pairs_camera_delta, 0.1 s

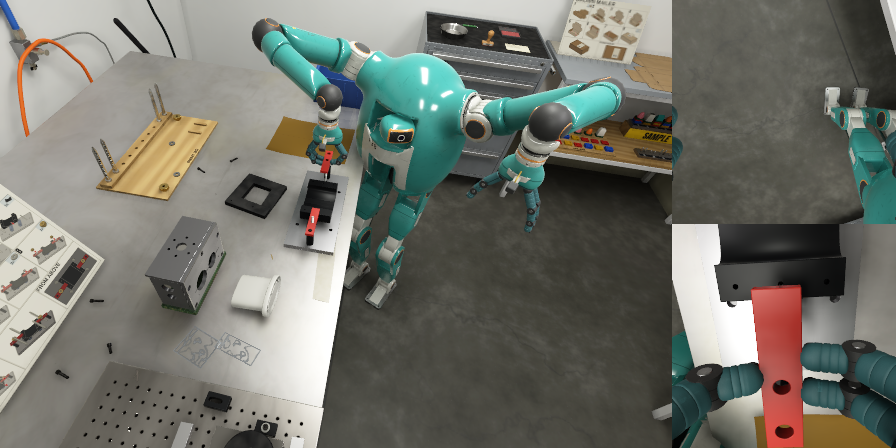R -32 -196 1224, -6 66 75, -99 -16 6, 20, tips 0 -20 130, 12 17 131, -12 16 131. L 387 -37 890, -8 66 74, -78 -51 37, 126, tips 0 75 145, 12 -74 147, -12 -74 147. Base. Camera 1804, 8 -66 -75

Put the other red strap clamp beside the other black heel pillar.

R: position x=+1 y=+3 z=+3 rotation rx=-0.2 ry=-0.1 rz=-0.3 grip=-15 thumb thumb_x=+0 thumb_y=+4 thumb_z=-2 index index_x=+0 index_y=-3 index_z=-2 middle middle_x=+0 middle_y=-5 middle_z=-1 | L: position x=+0 y=-1 z=+0 | base forward=+0 left=+0 turn_left=+0.0
